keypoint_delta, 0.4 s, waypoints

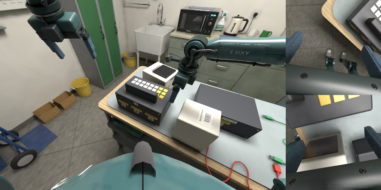R 155 344 364, -7 100 5, 52 0 85, 105. L -231 169 371, 1 96 27, 100 -1 -1, 105. Base. Head 0 45. Camera 539, 0 71 71, 100 0 0

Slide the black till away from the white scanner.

R493512496500500500500500500 L500500500 B500500500 E500500
